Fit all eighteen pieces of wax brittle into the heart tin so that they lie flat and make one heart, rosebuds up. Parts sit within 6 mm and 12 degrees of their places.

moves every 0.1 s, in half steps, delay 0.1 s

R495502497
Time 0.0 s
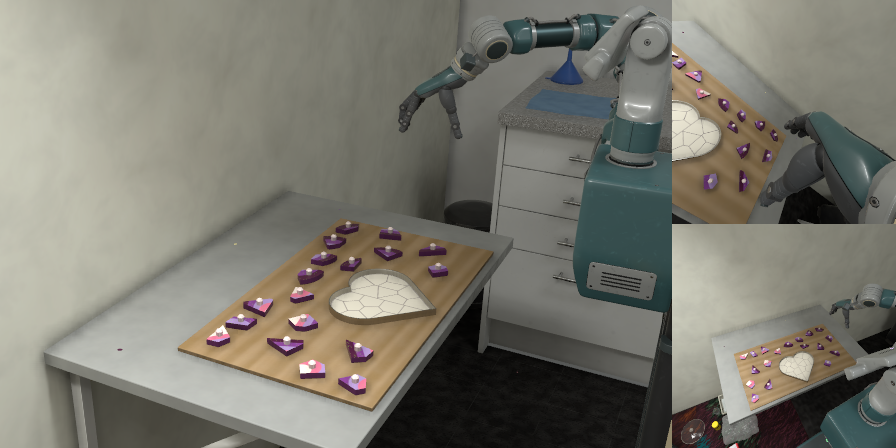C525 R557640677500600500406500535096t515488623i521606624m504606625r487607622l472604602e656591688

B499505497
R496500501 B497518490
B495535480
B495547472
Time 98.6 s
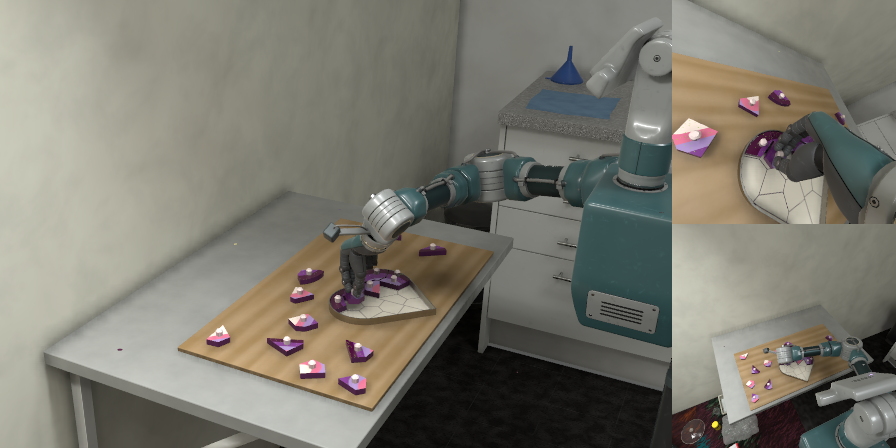C525 R519703622500600500461500592006t515536624i524557625m507557625r490543556l478542551e582660660

R496514499e506482510
R494514500501500498500e502482507
R494514500e502482507
R492514500e502482507
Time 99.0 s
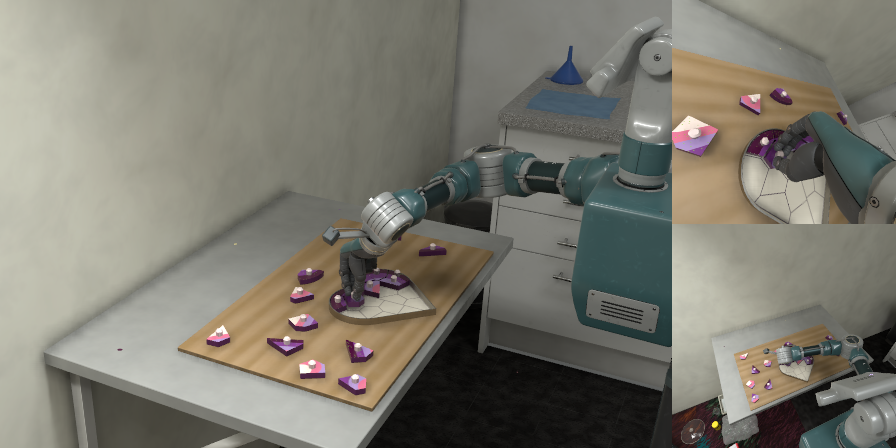C525 R519706622501600499461501592006t515536624i524557625m507557625r489543556l478542551e581657660

R494512500e506482510
hold
R496504499
hold
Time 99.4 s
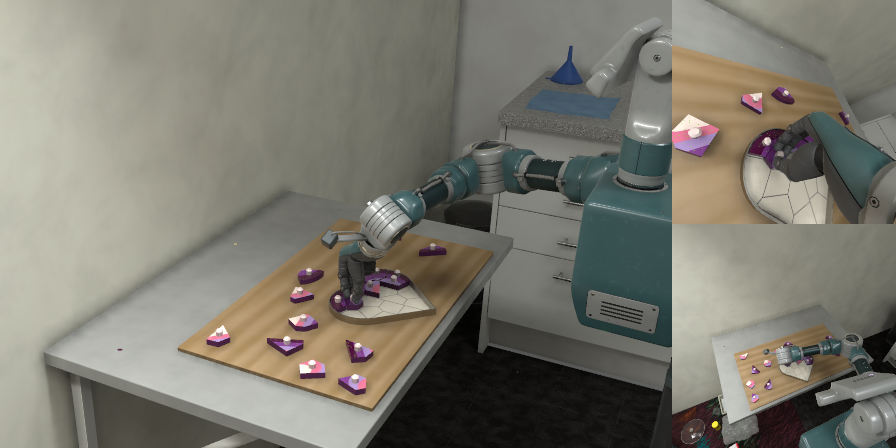C525 R519707622501600499461501592006t515536624i524557625m507557625r490543556l478542551e581655660

hold
R496506499t500505499i500498499m500497499
R496508499t500501500i500499500m500499500
Rt500499500i500501500m500501500
Rt500499500i500502500m500502500
Rt500498500i500503500m500503500
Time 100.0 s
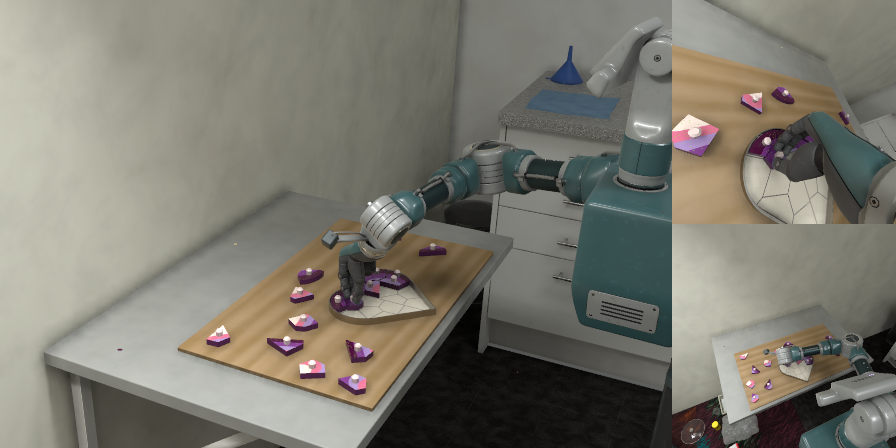C525 R519707622501600499461501592008t515535625i524558625m507558625r490543556l478542551e581655660

R496502499t500497500i500504500m500503500
R496494499t500494500i500507500m500507500r500499502l500499501
R494486498m500505500r500498506l501498506e504472509
R494478492500498500500t500497500i500503500r500499504l500499504e497454505
R491476481500494500500r501497504l500499503e491440502
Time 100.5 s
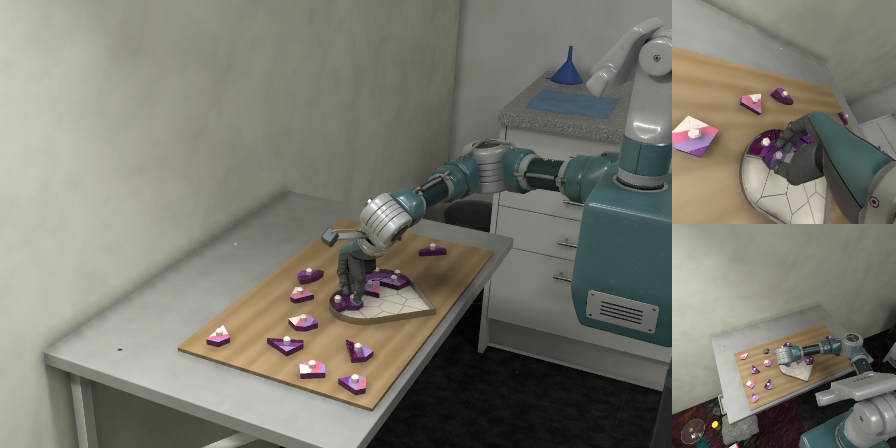C525 R519705622501600499461501592020t515529625i524565625m507565625r490542559l478540554e580652660

R484480458500486500500i500499500m500499500r501498504l500500502e485446494
R478486436500478500500t500503500i500498500m500497500r500499505l501499505e471464476
R470496405500468500500t500504499i499500500m500499499l501499504e462482463
R463502384500460500500t500508498i499498500m500497499r500501500l501500501e452488448
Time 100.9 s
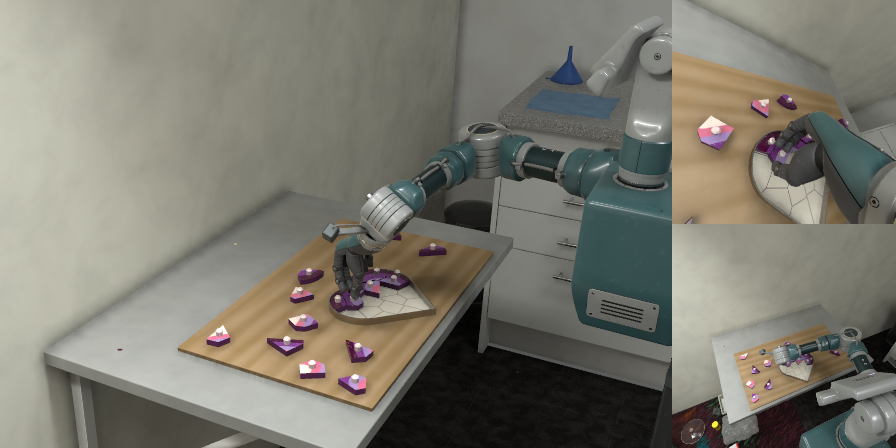C525 R516701613500600500451500587018t515530625i524564625m507563625r490540565l478539558e574645655

R458502373499456502500t500501500i500501500m500499500r500500501l500500501e449492436
R458504371500456500500t500503500i500498500m500498500r500501500l500500499e450494431
R458500371499456502500t500505499i500497499m499497499r500500497l500500498e452488425
R462506374499456502500t500499500i501500500m499500500r500500501l501500500e456490424
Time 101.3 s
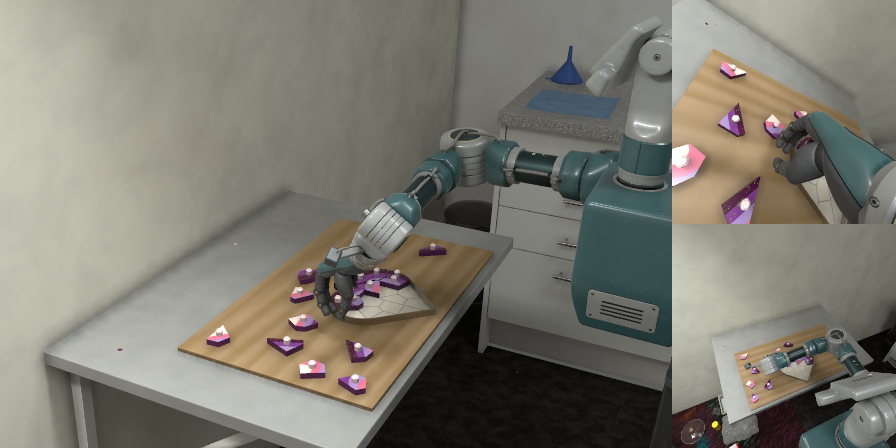C525 R508700587501600500427500568013t515535624i523563625m507561625r490540565l478539559e563645640

R466514389499462502500t500496501i501499501m500501501e466496435
R471522409500468500500i500500501r500500502l500500502
R477524440500478500500
R485518465499488502500e493512479
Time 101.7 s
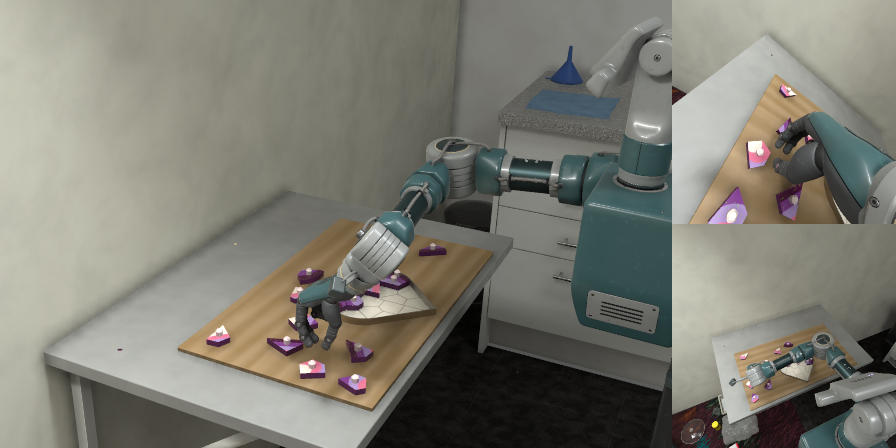C525 R502703566500600501412499547014t515532624i524562626m506562625r490540566l479539559e558647628

R492512485e498516491
Re501512498
R496504499500500500500e502512501
R496504499e502510501
